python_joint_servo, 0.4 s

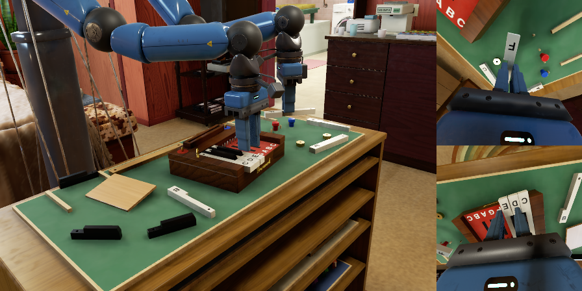R joints -17 46 46 -1 -90 -157, 669 -39 100, 4 0 -100, -11 -99 -1, 25. L joints -1 37 65 0 -102 38, 651 202 115, 2 0 -100, -60 80 -1, 11. Torso joints 667. Base. Camera 1075 -719 423, -54 75 -38, 82 57 -5
right.servo_j([-0.295, 0.808, 0.804, -0.009, -1.576, -2.733])
right.gripper.move(0.025)
left.servo_j([-0.022, 0.651, 1.140, 0.004, -1.774, 0.669])
left.gripper.move(0.011)
torso.move(0.667)
base.move(0.000, 0.000, 0.000)

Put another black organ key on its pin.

right.servo_j([-0.246, 0.775, 0.872, -0.006, -1.616, -2.118])
right.gripper.move(0.028)
left.servo_j([-0.099, 0.643, 1.154, 0.002, -1.769, -0.007])
left.gripper.move(0.000)
